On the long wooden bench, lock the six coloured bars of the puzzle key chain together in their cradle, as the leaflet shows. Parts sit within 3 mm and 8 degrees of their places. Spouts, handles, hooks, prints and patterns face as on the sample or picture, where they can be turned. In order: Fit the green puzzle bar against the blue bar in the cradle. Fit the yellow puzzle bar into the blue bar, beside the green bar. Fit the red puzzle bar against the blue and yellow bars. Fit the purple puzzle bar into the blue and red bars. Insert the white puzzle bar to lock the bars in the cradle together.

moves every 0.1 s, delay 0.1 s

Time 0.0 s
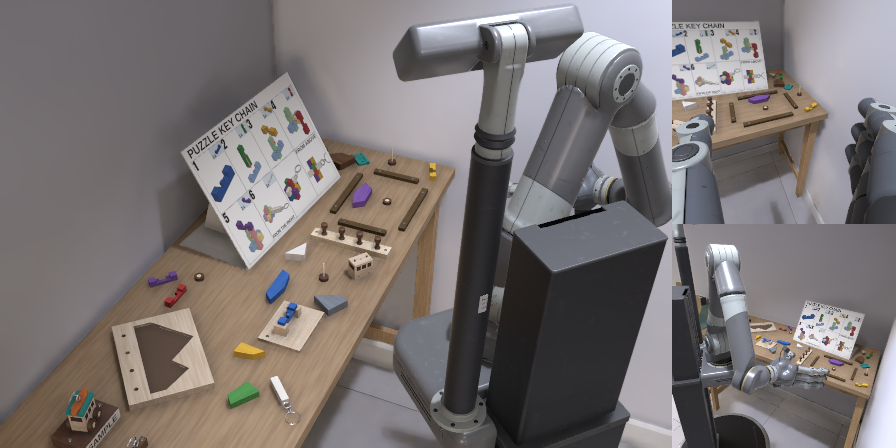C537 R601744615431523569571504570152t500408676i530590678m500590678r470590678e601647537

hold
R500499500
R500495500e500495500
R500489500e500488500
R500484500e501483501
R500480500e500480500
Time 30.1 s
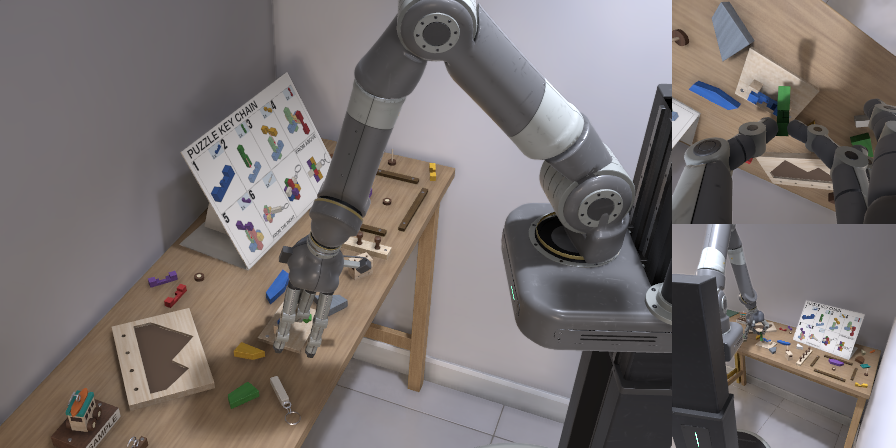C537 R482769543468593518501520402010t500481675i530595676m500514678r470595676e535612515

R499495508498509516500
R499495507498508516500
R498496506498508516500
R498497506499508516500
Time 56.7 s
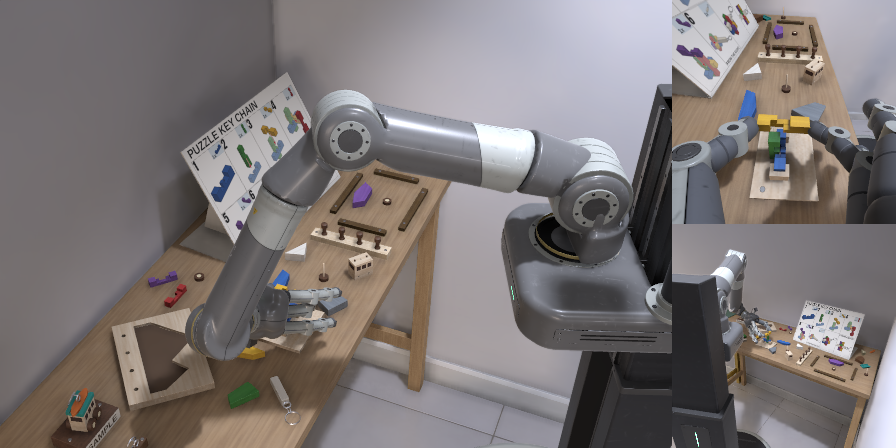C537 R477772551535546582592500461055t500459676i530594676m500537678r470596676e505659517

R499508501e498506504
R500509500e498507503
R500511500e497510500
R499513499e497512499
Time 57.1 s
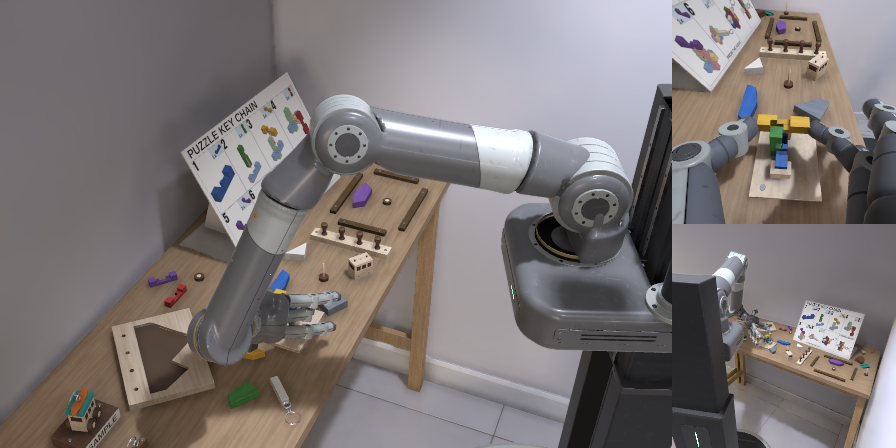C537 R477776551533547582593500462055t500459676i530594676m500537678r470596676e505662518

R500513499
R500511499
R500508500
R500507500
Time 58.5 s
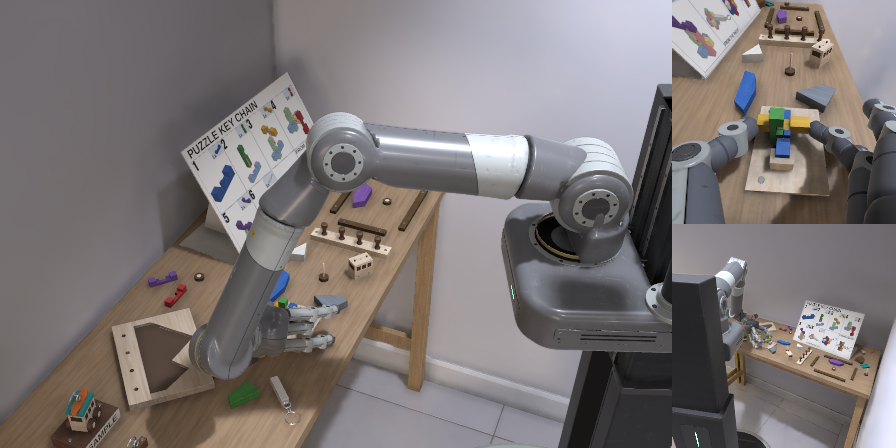C537 R476784551533547582593500462056t500459676i530594676m500538678r470595676e503669517

Rt500496500m500504500
Rt500492500i500509496m500508500r500508496
Rt500488500i500517491m500512500r500517490
Rt500490500i500517491m500511500r500520488
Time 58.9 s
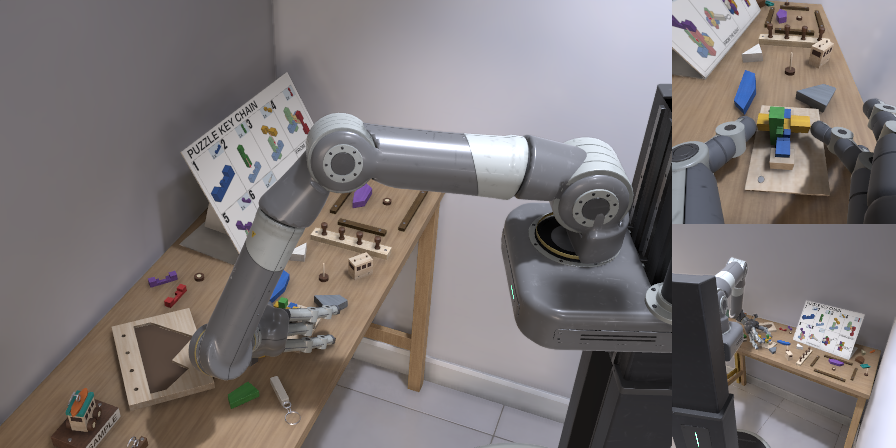C537 R476784551533547582593500462064t500455676i530596676m500542678r470597675e503669517

Ri500516489r500516489
Ri500513491r500513490
R500498500t500506500i500512490m500494500r500510492
R500491500t500512500m500488500
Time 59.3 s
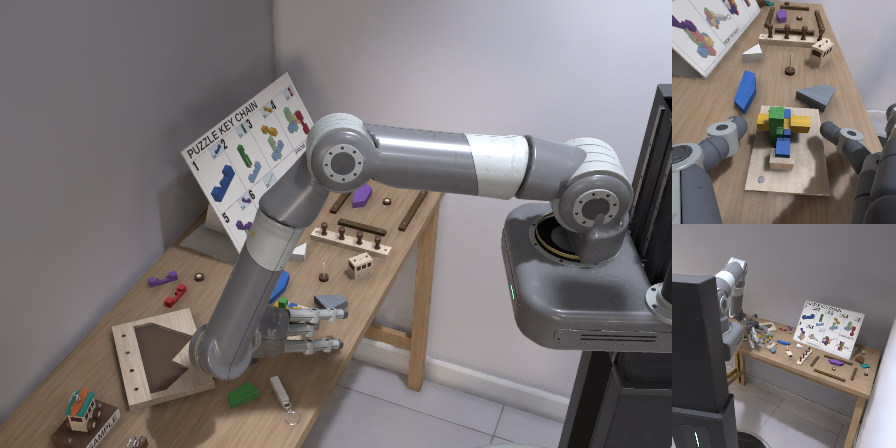C537 R476784551533547582593500462084t500446676i530616664m500553678r470618663e503669517

R500483499t500512500m500488500
R499476498t500512500m500488500
R498474499499500501500t500512500i500501499m500488500e505478505
R494475501497499502500t500512500m500488500e507475511
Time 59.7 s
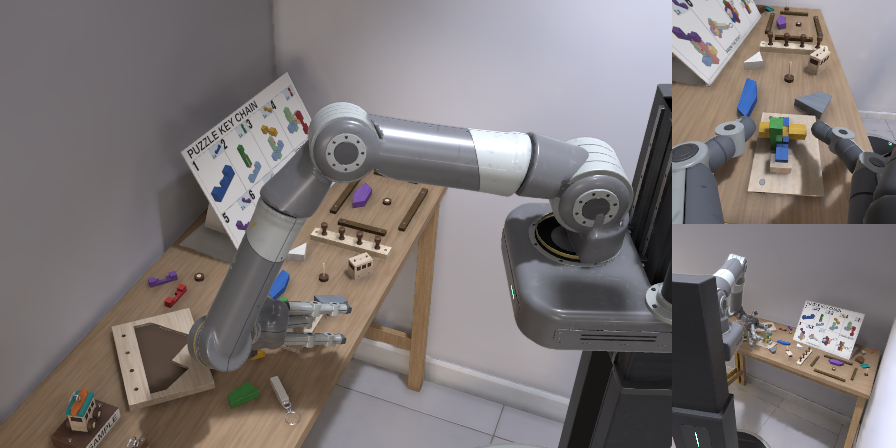C537 R476779550533547582593500462064t500455676i530624658m500542678r470625657e504663516

R489480504494497504500t500512500m500488500
R484486507490496506500t500512500m500489500
R479491508486495507500t500504499i500499501m500495499r500499501
R473495511485495508500t500503500i500501500m500497500r500500499
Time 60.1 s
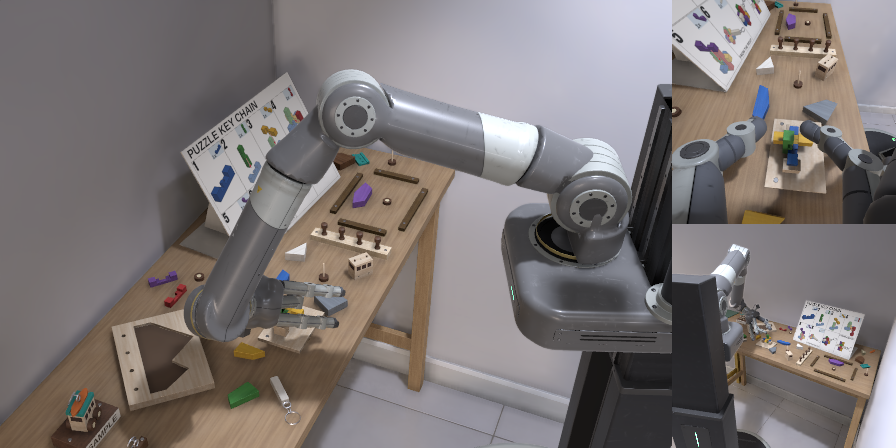C537 R472769551527556578594503466034t500470676i530624657m500527678r470625657e508652523

R470499512484496508500t500502499i500500501m500497499r500499500
R467503513483497507500t500506499i500496504m500491498r500496503e509495540
R464506515482498506500t500501500i500499500m500499500r500501500
R463508517482499506500t500504499i500498502m500494499r500499501
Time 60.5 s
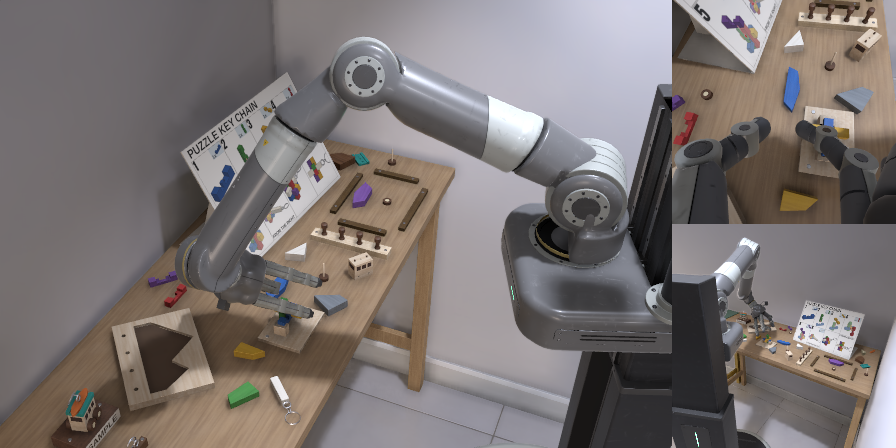C537 R458768556515575564595506471025t500473675i530624658m500522677r470623658e512646538

R462509516482499506500t500499500i500503498m500503501r500502498
R463509516481500506500t500500501
R464509517481502506500t500500501r500503497
R466509516482503506500m500502501r500503497
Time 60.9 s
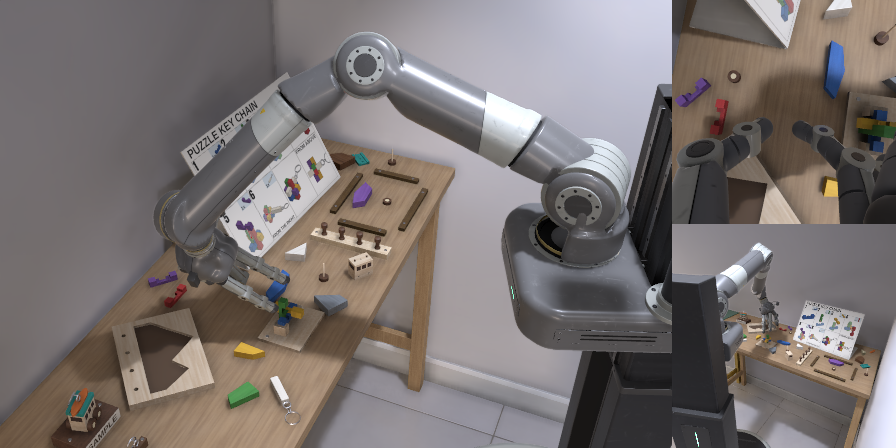C537 R442772563508591542595506470022t500475675i530624658m500521677r470620661e515652553

R469509514482503506500r500503497
R472508513482504505500
R475507513482504505500r500503497
R477507512483505505500r500503497e505538520
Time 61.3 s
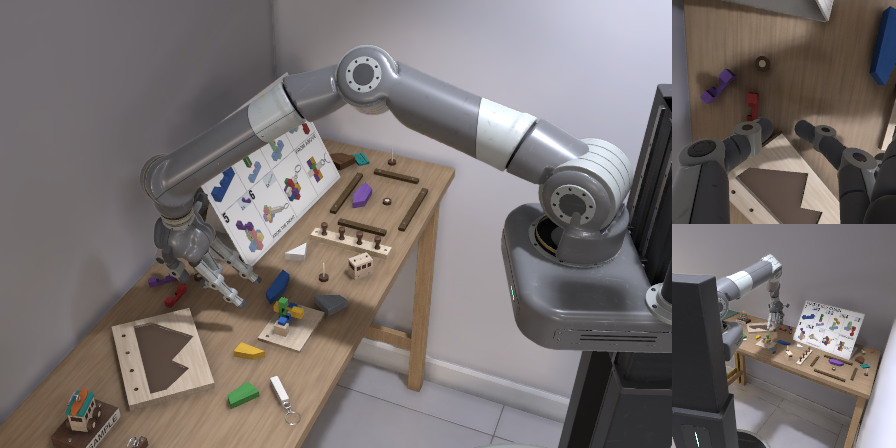C537 R428776569502599516593504463024t500475676i530624658m500523678r470618663e516665564

R480506511484506505500r500503497e505540517
R484506510488505504500e502535508
R488506507492503503500r500505496
R493505503495502502500r500506495
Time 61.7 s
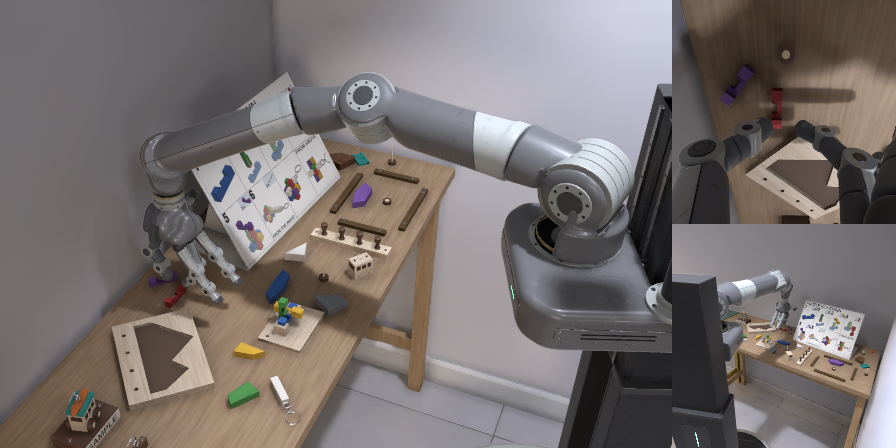C537 R419778573496600494590500456024t500475676i530624658m500523678r470615665e516681569

R497503501
Rr500505496
Rr500505496
Rr500505496
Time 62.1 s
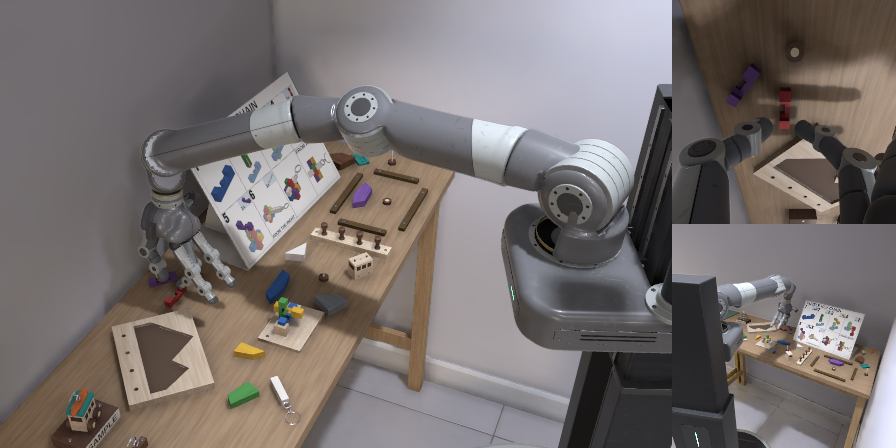C537 R417779574495599489589500454024t500475676i530624658m500523678r470618663e516686568

Rr500504496
R501501502
R504507507500499500500r500502498
R507513512500498500500
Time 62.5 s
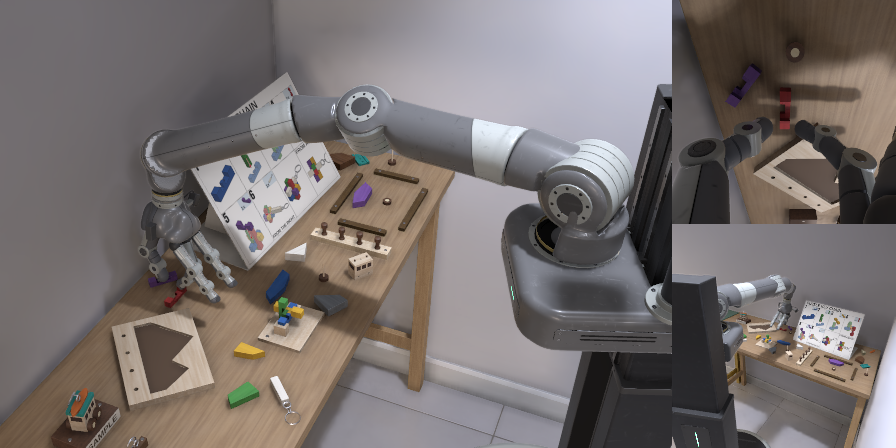C537 R417780574494599489589500454024t500475676i530624658m500523678r470624658e516685569

R507515512500498500500
R505515508500498500500e506518507
R502513503e505517504
R501510502e502508500
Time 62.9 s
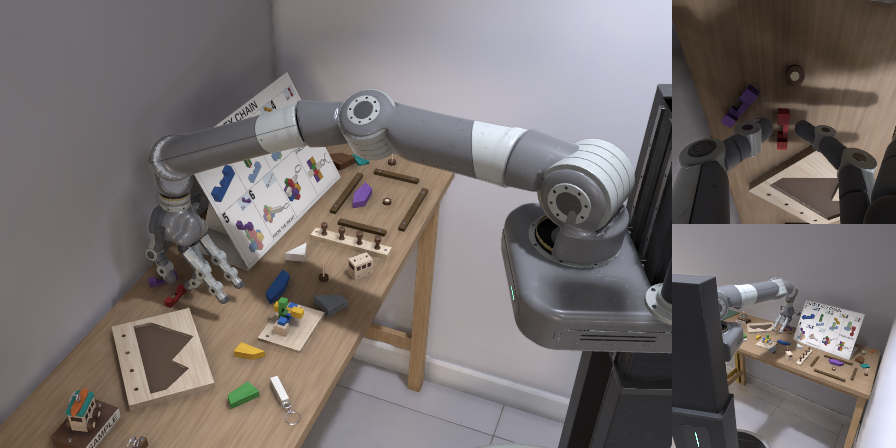C537 R420785579495599489590500457024t500475676i530624658m500523678r470625657e518690571

R500505499
hold
hold
Rt500501500m500499500
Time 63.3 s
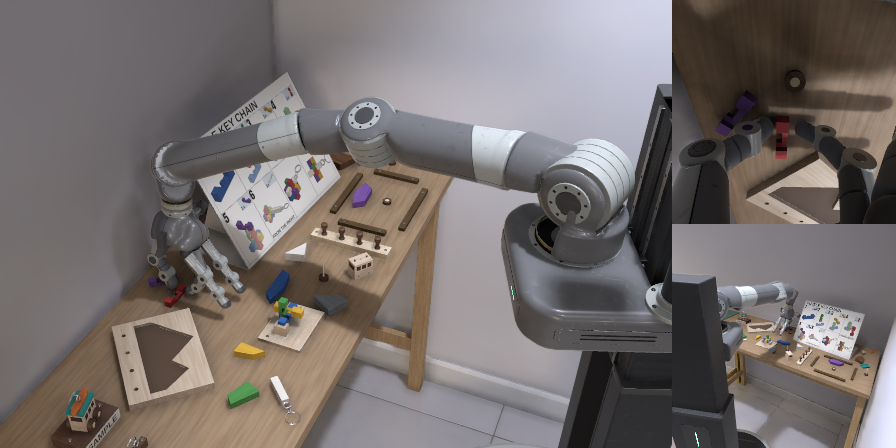C537 R420788579495599489590500457024t500475676i530624658m500523678r470625657e518693571

R500501500t500505500m500495500
R500502500
Rt500505500m500495500
Rt500505500m500495500
Rt500505500m500495500
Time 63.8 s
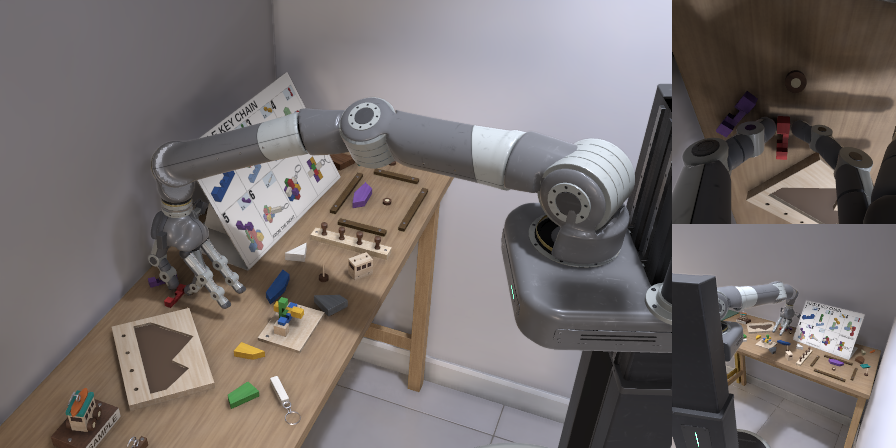C537 R420789579495599489590500457016t500479676i530624658m500518678r470625657e518693571

Rt500505500m500495500
Rt500502499m500496498r500499501
Rt500504498i500498501m500492497r500495504
R501501499t500507496i500494505m500488494r500493506
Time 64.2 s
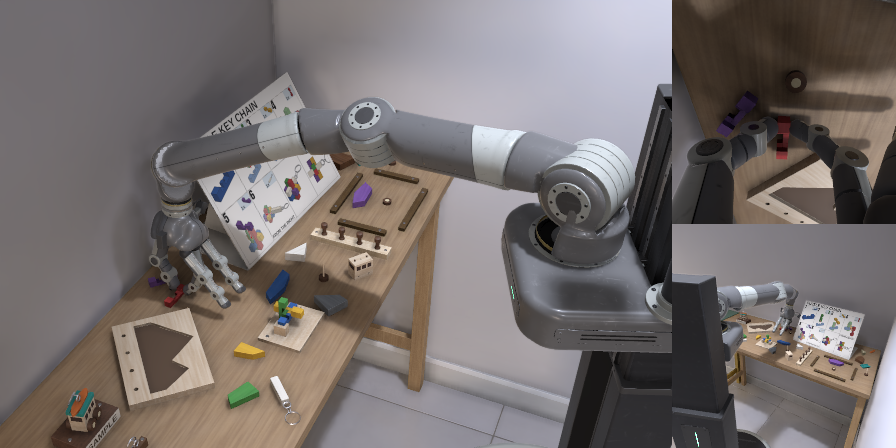C537 R420788579495599489590500457011t500481677i530624658m500516679r470625657e518693571

R500495497t500508497i500491508r500493506
R498488494t500508497i500492506m500488495r500492506
R498485494i500494504r500492506
R500486493501499500500i500495504r500492506
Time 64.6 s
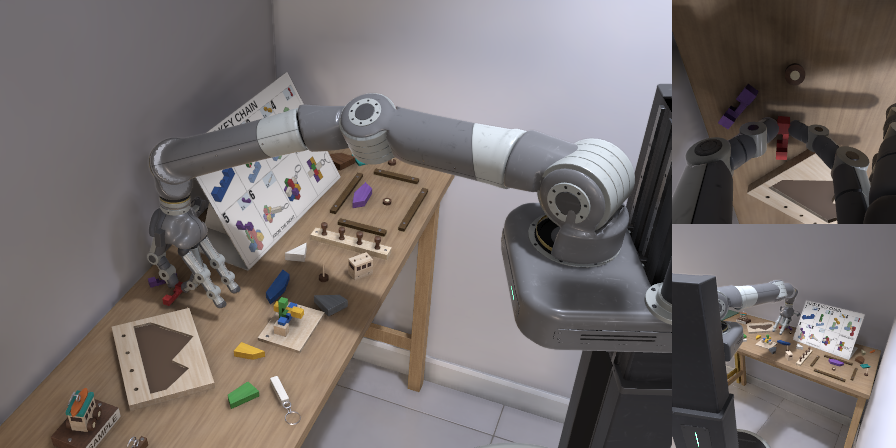C537 R420786578495599489590500457010t500482676i530614666m500515678r470617663e518691571

R502484489506497499500i500493504r500492505
R505483482510495498500i500493504r500492505
R510484476514494497500i500495503r500492505
R514487474516493497500i500495503r500492505
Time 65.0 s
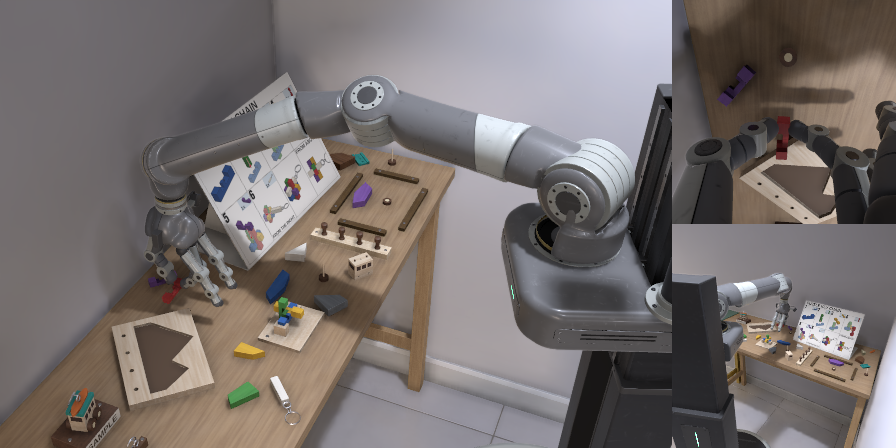C537 R421779572497600500593503462010t500482676i530605672m500515678r470606671e518683572

R518488474517492497500i500495503r500493504
R522489475517492496500
R525490474517492497500
R528491474517492497500
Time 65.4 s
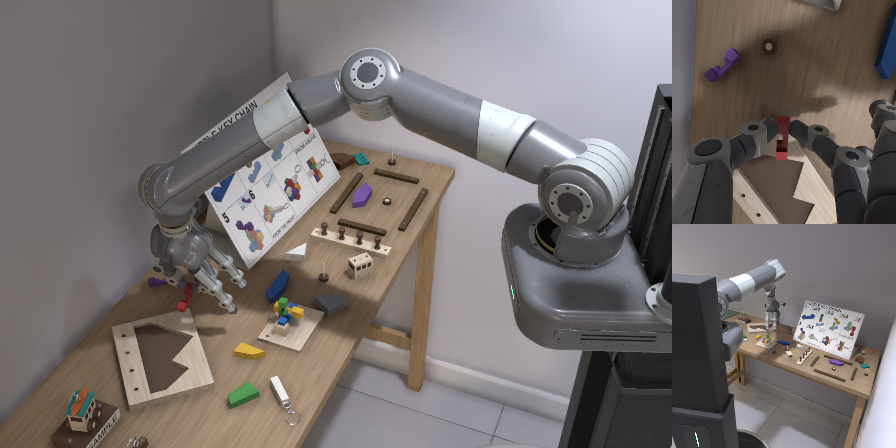C537 R430774561500597525597507475010t500482676i530600675m500515678r470599675e517667567

R532491475517492497500
R535491476517493497500r500498500e497474475
R538492478518493497500e496477472
R539493480518494497500e495480468
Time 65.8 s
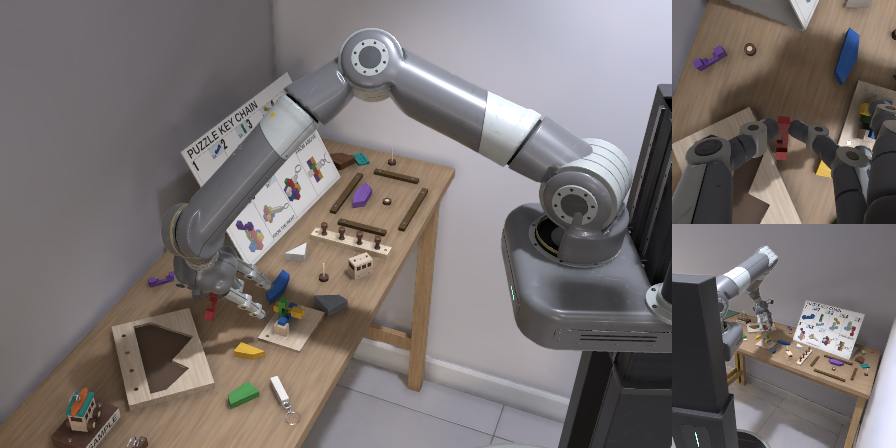C537 R444770551498587549599509489010t500482676i530600675m500515678r470597675e516653557

R540495482518494498500r500498501e495483465
R541496483518494498500e494488462
R542497485519495498500e492493459
R541498487519496498500e491499456
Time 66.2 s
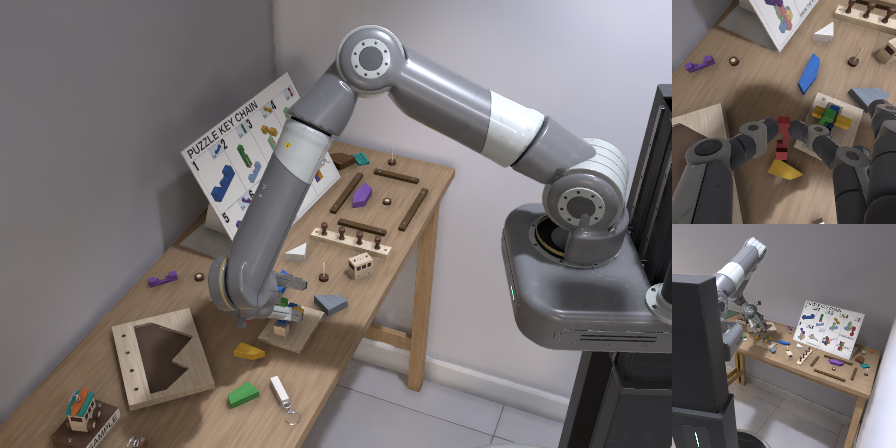C537 R462767543494571570600508501010t500482676i530600675m500515678r470595676e514645543

R541501489519496498500e490506454
R540502491520497498500e490511451
R538503493520498499500e490518449
R536506493520498499500e491524447
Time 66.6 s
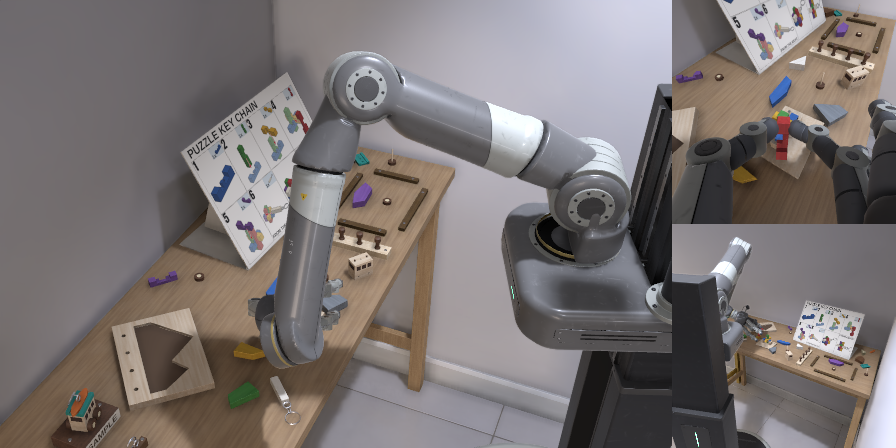C537 R479766540490548587599505509010t500482676i530600675m500515678r470595676e510646524

R535509495520499499500e493531446
R534511496519499500500e495537448
R529514497516500500500
R524516498512501500500
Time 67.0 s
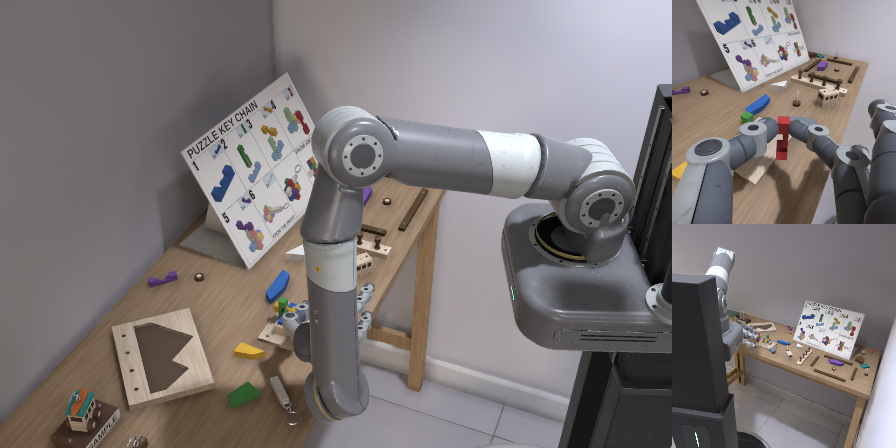C537 R494770538487522597599501513010t500482676i530600675m500515678r470595676e507658502

R516516499507500500500
R510515499504500500500
R505515500
R501515500e497517502
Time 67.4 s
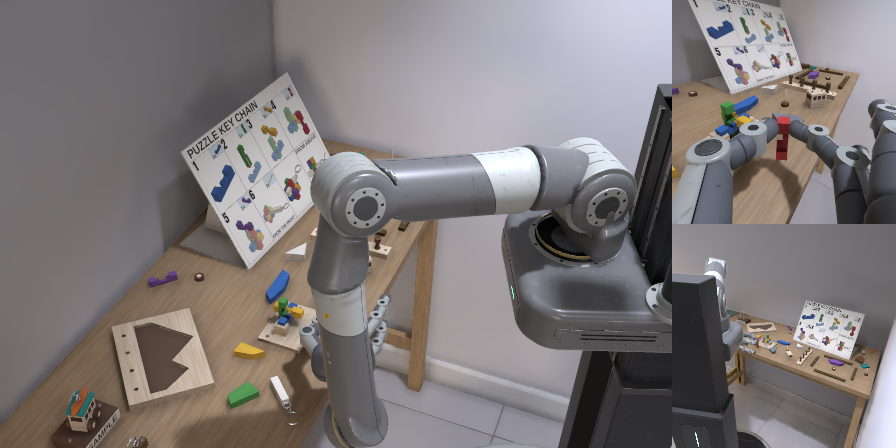C537 R501776537487512598599500513010t500482676i530600675m500515678r470595676e507670490

R499513500e497513504
R500509501
R500504500
hold
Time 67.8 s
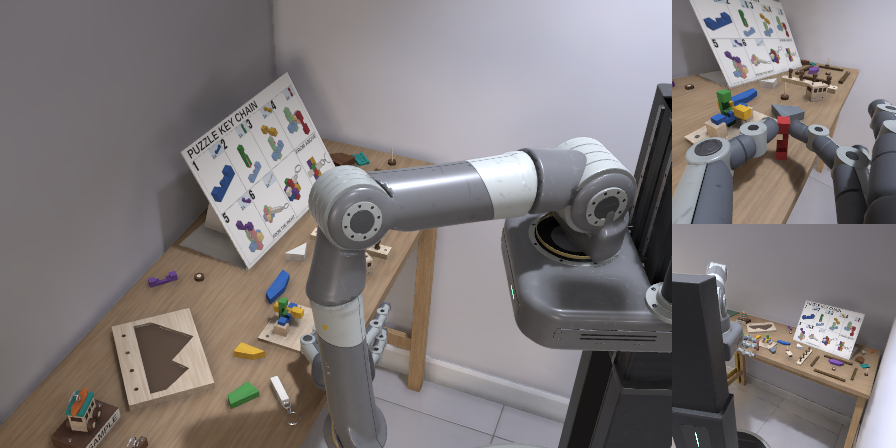C537 R500781538488512598599500512010t500482676i530600675m500515678r470595676e506676490

hold
R500501500t500506498m500492497
Rt500502499m500497499
Rt500499500m500501500
Rt500498500m500502500
Rt500496500m500503500
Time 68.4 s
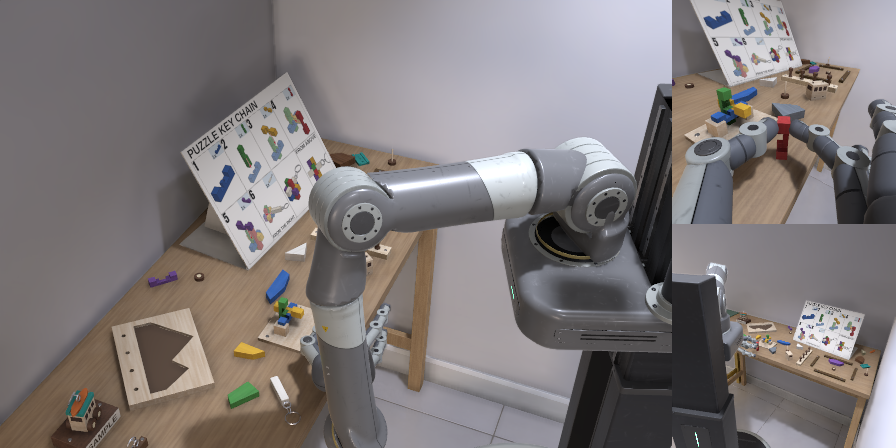C537 R500781537488512598599500513011t500481676i530600675m500515678r470595676e506676490

Rt500495500m500504500
R500499500497500500500t500493500i500512493m500507500r500515492
R500498501494500499500t500496500i500518488r500520489
R500497501491500498500i500518488r500520488
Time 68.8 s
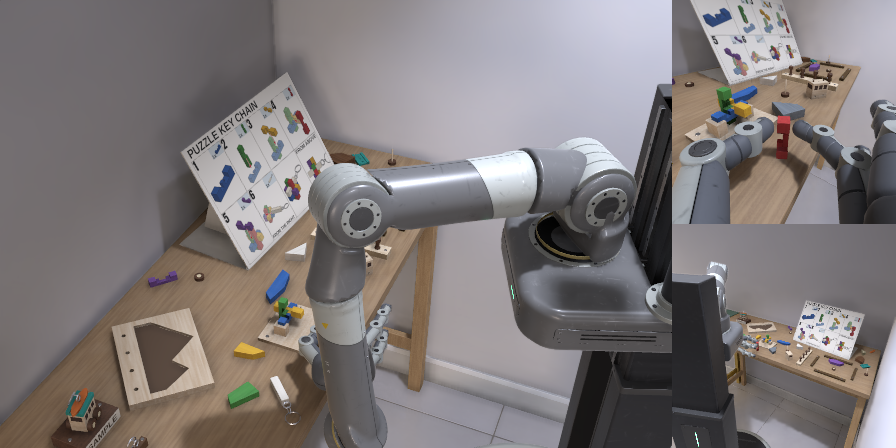C537 R500781537488515598599500513023t500475676i530605672m500521678r470601673e506675491

R500497501487500498500t500499500i500513490r500516489
R500497502484500498500i500509492r500511491e498469540
R500497503482500498500i500506495r500508493
R500497503482500498500i500504496e503469551
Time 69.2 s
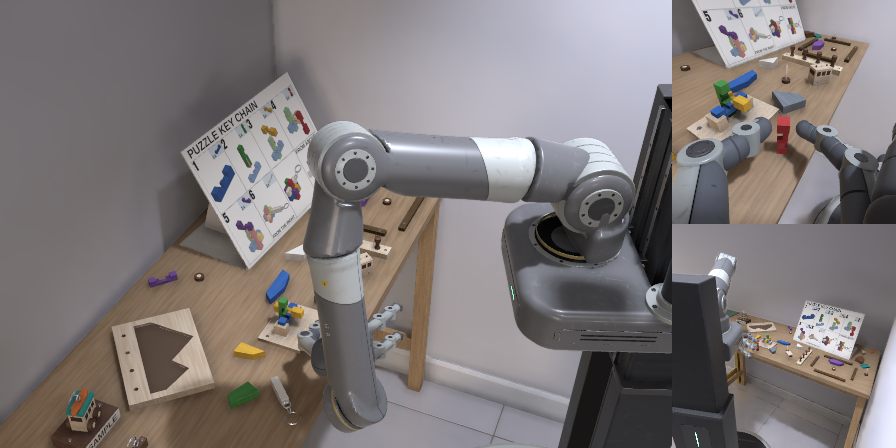C537 R500781538488535593599500513027t500474676i530621660m500524678r470621660e505664503

R500496502482500497500r500505496
R500496503481500497500
R499497504481500497500
R500497504481501497500i500503497e517477555
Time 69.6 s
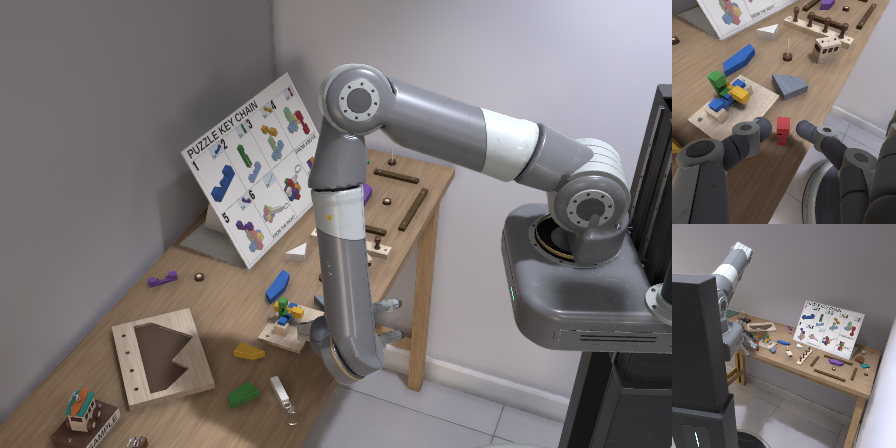C537 R500780538490560579599500513027t500474676i530620661m500524678r470622659e508651525

R500497504481501498500i500503497e521480556
R499498504481500498500i500503497e524483554
R500498504482500497500i500503497e527486553
R500498504481500497500i500503497
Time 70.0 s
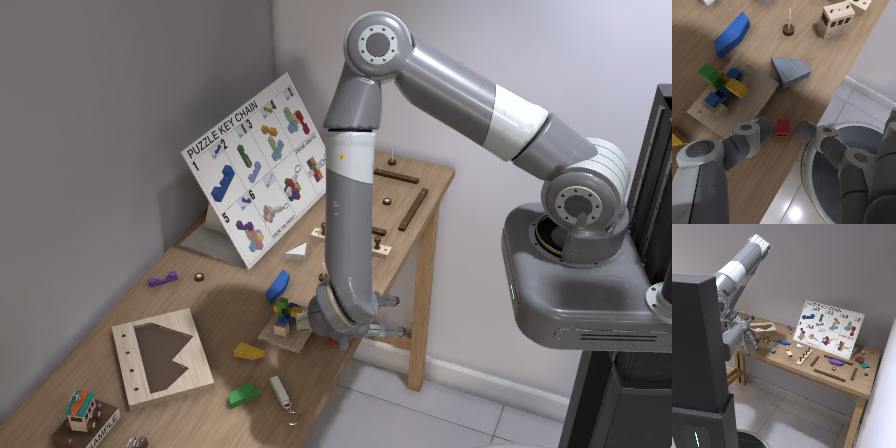C537 R500779539492578562599500512027t500474676i530618663m500524678r470623658e517642548

R500499504481500497500
R499499504481500498500
R500499504481500498500e536500548
R500499505481500497500i500506495e538505548
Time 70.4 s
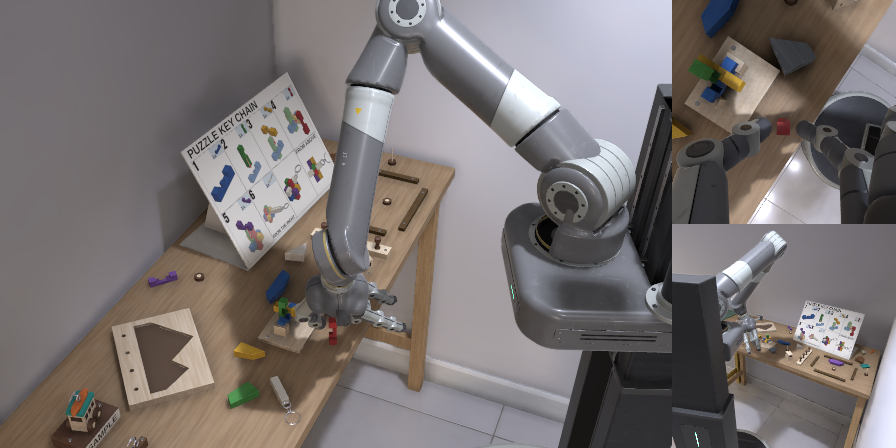C537 R500778540496593535599500512027t500474676i530616665m500524678r470623658e531638569

R500500505481500497500e538509544
R500500504483500498500e534511537
R499500503485500498500i500505496e529512531
R499500502488500499500i500505496
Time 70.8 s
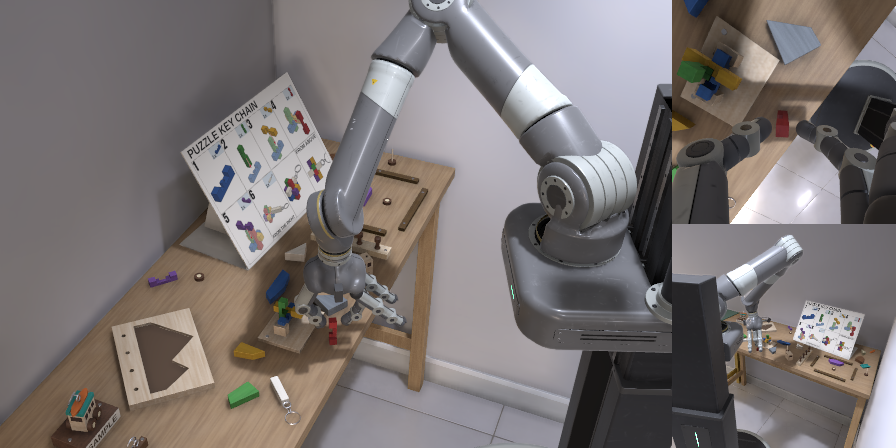C537 R500778542499599513599500512027t500474676i530618663m500524678r470623658e547640587

R500500502492500499500i500505496
Ri500504496
R500500500499501500500i500503497
hold
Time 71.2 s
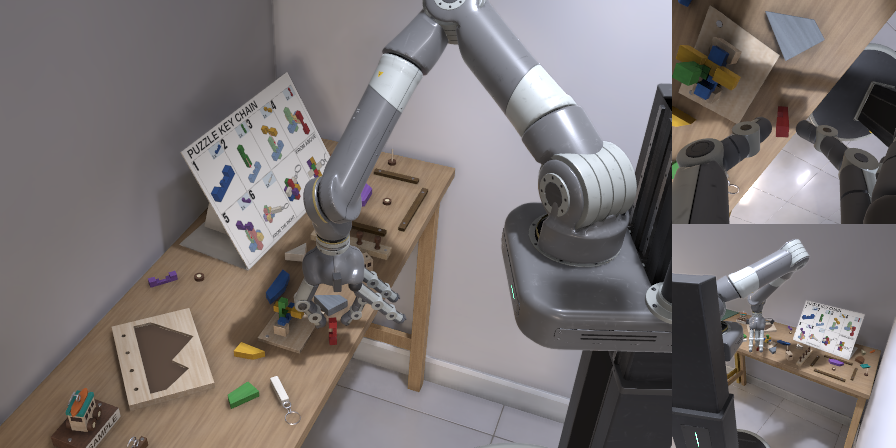C537 R500778542500600500599500512027t500474676i530623659m500524678r470623658e554644593

hold
R500501500t500504500m500496500
R500502499500499500500t500505500m500495500
R500502499
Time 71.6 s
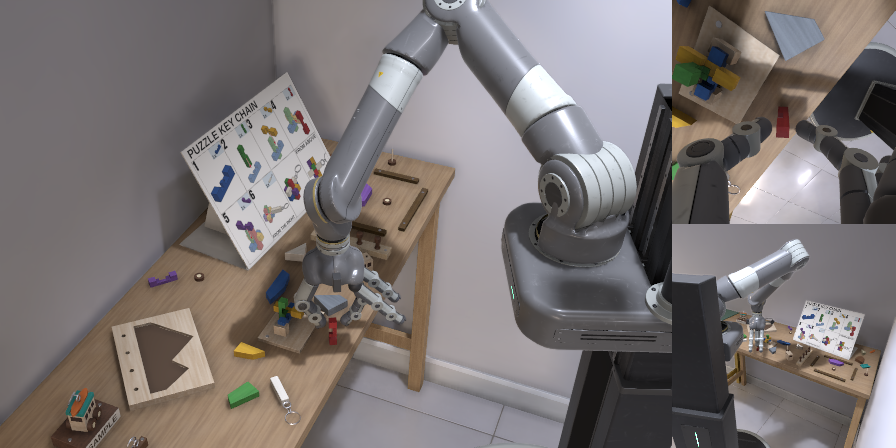C537 R500778542500600500599500512024t500475676i530624657m500523678r470623658e554644594

Rt500505500m500495500
Rt500505500m500495500
Rt500505500m500495500
Rt500505500m500495500
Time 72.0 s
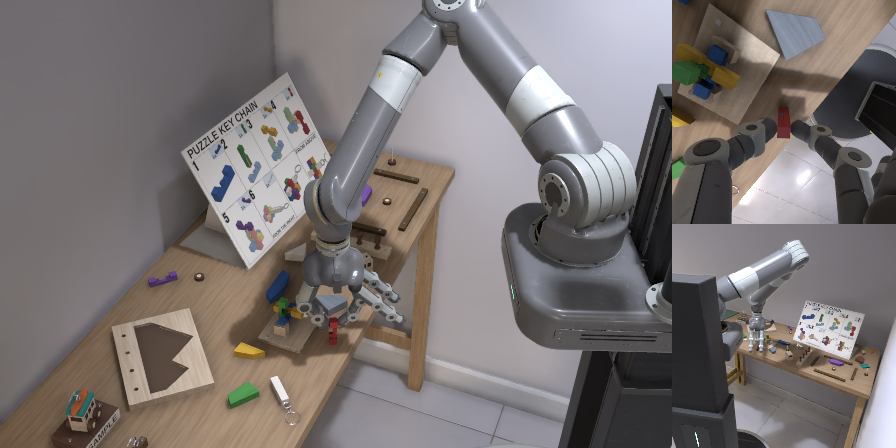C537 R500779542500600500599500513013t500480676i530624657m500517678r470623658e553644594

Rt500502499m500496498r500501499
Rt500505498i500495504m500490496r500499501
R500498500t500509496i500493506m500484493r500495505
R500496500t500511495i500493506m500483492r500491507
R500496500t500512496i500492506m500483493r500491507
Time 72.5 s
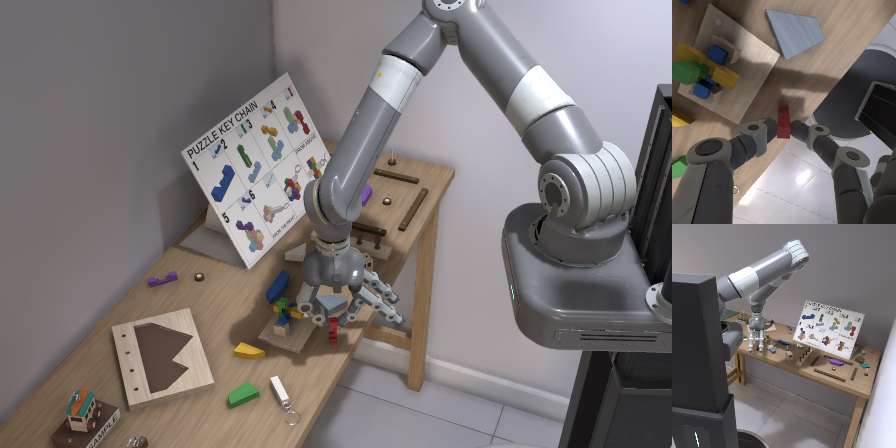C537 R500778542500600500599500513010t500482676i530621660m500515678r470621660e554644594

R500497501500502500500t500511496i500492506r500492506
R497497502498507499500i500492506r500492505
R495496504497511498500i500492505r500492505e504502503
R493496504497515497500i500492505r500493505e502502502
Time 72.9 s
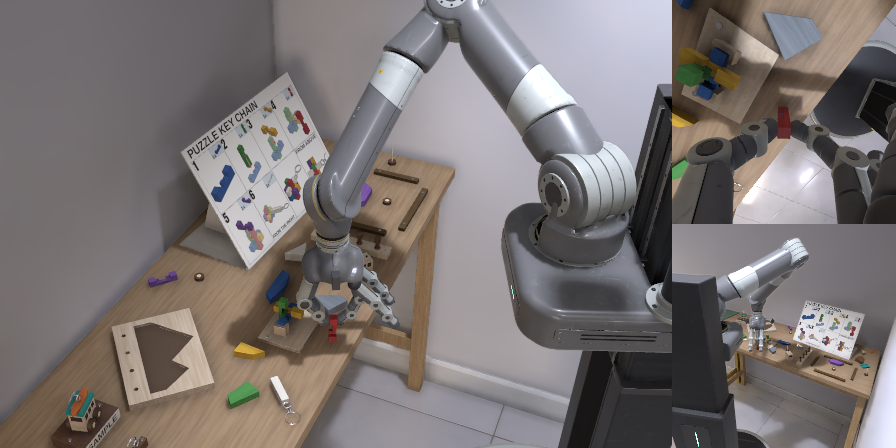C537 R499777542500600499600500508009t500483676i530612667m500515678r470611668e554643593

R493497504498517497500i500492505r500492505e499499499
R493498503499518498500i500492505r500495503e497497497
R494499503500518498500i500492504r500501499e495497495
R494499503500518498500i500495502r500501499
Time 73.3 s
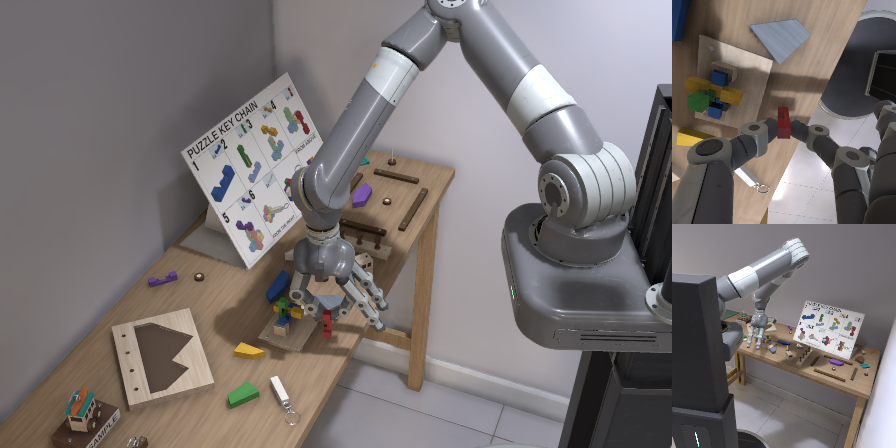C537 R497775544503600495598496483009t500483676i530603673m500515678r470602674e554643593

R494498502500519499500i500497501r500499500
R494498501501519499500i500497501
R495499502501518499500i500497501r500496502
R495499501501518499500r500496502e496496495
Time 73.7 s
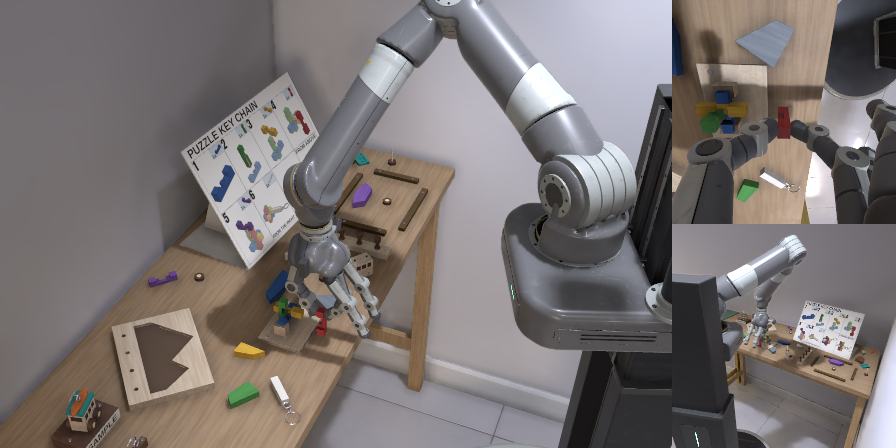C537 R494775545504600494589494455009t500483676i530597675m500515678r470601674e552640590

R495499502501518499500e496496495
R495499501501518499500
R496499500501518499500
R496499500501518500500r500498501
